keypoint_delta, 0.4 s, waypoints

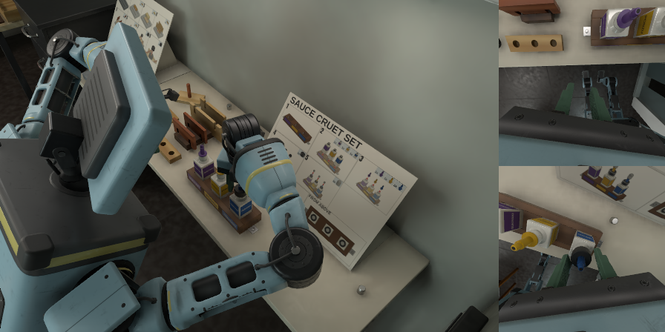R -14 767 625, -1 100 1, 95 1 -30, 45. L -262 728 753, 0 100 0, 41 0 -91, 30. Base. Camera 897, 1 73 68, 100 -1 0

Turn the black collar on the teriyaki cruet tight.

R500501501522500489479499508 L500500500 B500500500
